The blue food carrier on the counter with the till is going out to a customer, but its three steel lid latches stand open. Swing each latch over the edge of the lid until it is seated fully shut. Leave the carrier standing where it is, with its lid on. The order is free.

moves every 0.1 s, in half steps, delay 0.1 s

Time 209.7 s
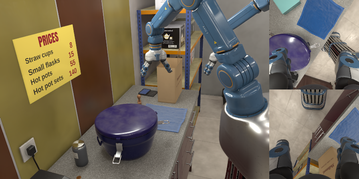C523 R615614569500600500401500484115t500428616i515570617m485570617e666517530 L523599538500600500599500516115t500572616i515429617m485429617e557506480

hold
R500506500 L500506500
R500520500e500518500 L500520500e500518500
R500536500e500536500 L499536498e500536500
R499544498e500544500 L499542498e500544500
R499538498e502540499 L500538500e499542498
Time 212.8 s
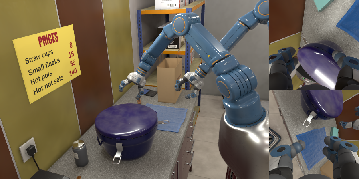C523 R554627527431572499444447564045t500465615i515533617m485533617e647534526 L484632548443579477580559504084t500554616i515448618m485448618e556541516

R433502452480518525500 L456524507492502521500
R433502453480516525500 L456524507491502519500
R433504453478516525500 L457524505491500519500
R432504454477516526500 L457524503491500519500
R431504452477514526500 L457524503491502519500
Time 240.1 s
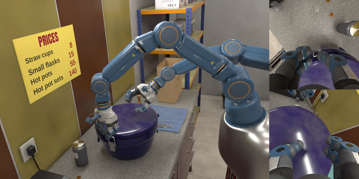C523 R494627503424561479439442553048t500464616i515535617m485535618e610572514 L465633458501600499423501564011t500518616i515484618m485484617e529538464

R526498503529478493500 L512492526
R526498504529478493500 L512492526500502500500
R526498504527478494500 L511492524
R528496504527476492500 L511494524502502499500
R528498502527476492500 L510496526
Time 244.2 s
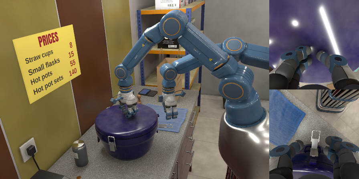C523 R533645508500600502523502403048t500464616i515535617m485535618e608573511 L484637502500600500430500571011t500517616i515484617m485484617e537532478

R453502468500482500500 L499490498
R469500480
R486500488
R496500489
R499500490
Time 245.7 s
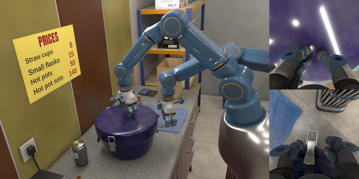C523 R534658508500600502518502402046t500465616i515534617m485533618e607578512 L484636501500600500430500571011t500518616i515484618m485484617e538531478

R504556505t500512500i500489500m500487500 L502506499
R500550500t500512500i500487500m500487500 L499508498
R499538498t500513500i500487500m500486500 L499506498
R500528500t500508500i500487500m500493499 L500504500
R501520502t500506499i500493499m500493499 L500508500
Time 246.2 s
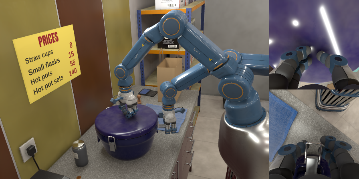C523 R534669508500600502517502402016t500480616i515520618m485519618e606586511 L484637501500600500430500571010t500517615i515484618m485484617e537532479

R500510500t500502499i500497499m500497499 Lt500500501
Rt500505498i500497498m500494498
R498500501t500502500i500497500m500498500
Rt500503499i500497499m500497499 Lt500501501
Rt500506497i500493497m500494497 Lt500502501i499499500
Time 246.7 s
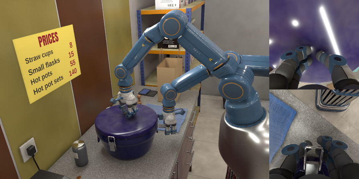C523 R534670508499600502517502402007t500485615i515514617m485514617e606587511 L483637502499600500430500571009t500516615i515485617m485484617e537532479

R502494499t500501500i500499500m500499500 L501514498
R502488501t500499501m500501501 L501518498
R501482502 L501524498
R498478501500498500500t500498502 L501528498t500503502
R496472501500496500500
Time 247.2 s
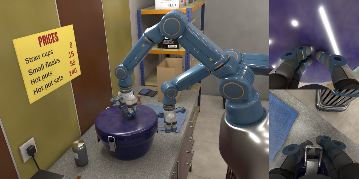C523 R535666508499600502518502402005t500485616i515513617m485513617e607584512 L483638502499600501430498571008t500516615i515485617m485485617e537532479

R497468503500494500500 L503528497t500504502
R497466503502494499500 Lt500505503i500498501m500499501
R496464501502494499500t500498499i500503500m500503500
R494466500500492500500 Lm500498502
R490468501499492498500t500498499 Lt500506503
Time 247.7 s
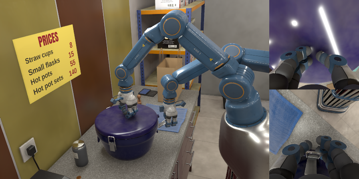C523 R535657508498600503524503403009t500483616i515515617m485515617e608577513 L483638502498600501430498571008t500516615i515485617m485485617e537532479

R484474501501492498500 Li500498502
R477478499502492499500 Lm500497502
R473482500500492500500t500501500 Lt500506504i500497502
R473486500500492500500t500501500 Lt500507504m500496502
R475490499502492501500
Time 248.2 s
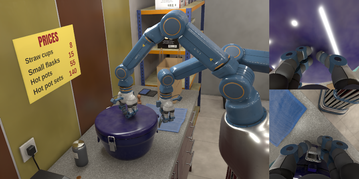C523 R530650508499600503532504405011t500482616i515516617m485517618e605579508 L483638502498600501430498571008t500516615i515485617m485486617e537532479

R477494499502494499500
R477496499500494500500 Lt500508504i500496502m500495502
R479500498
R483500499500498500500m499499500 Lm500495503
R483500499 Lt500509504m500495503
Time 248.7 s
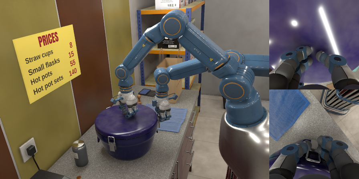C523 R525649508498600504536504407011t500483616i515516617m489518618e602584500 L483638501498600501430498571008t500516615i515485617m485485617e537532479

R484500501m497498499 Li501495502m500494503
R487502500m493497498 L502526499
R502498501m491496498 L502516499t500510504
R521494506m490495498 L502504499m500493503
R530494508 L502498499t500509504
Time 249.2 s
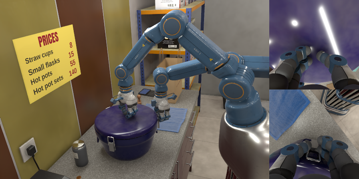C523 R526648508498600504537504407011t500483616i515516617m485517617e603581503 L483637501499600500430499571013t500519616i516482618m485483618e537532478

R520496504m496497499 L502498499i500499501
Rm501500500 Li500502499m500500499
R499500498m503501501 Lt500502501i500503499m500503498
Lt500501500m500504498
R504494501t500495500i500505500m502506500 L501498502t500499499
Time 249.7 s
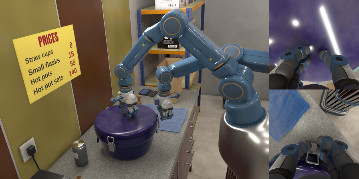C523 R529648508498600504536504407010t500483616i515516617m484515617e605577507 L484637501500600500430500571018t500523619i516483618m485482618e538531478

R511478501t500489500i500510500m501511500 L501484502t500498499
R517458501t500484500i500515500m500516500e517466522 L496472499t500500498i499497499m500497499
R519440500t500485500i500515500m500516500e521458521 L489468493t500505498i499491500m500491500
R517426501e519454513 L479466487t500511498i500485500m500486500
R512418498m500507500 L470460484t500513499i500484500m500485500
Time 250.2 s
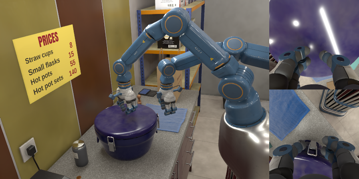C523 R533635509498600504536504407042t500467616i515531617m485531617e610567512 L481630500500600500430500571026t500526616i515477617m485477617e539530477

R508420500 L463452480
R506430498 L460446479
R504450499 L462446478m500496500
R502478499 L468456483
L475470487
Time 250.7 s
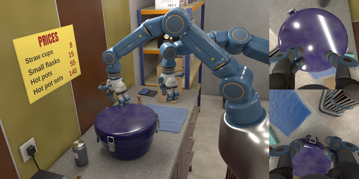C523 R534619509498600504536504407047t500464616i515534617m485534617e612560511 L471616495500600500430500571047t500536616i515466617m485466617e538530474

L488486493
R500500500 L498496499
hold
hold
hold
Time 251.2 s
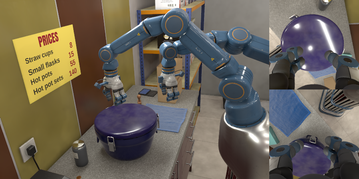C523 R534619509498600504536504407047t500464616i515534617m485534617e612560511 L470614494500600500430500571048t500536616i515466617m485466617e538530474

hold
hold
hold
hold
hold
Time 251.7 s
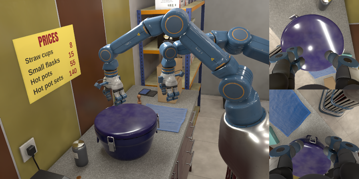C523 R534619509498600504536504407047t500464616i515534617m485534617e612560511 L470614494500600500430500571048t500536616i515465617m485466617e538530474

done
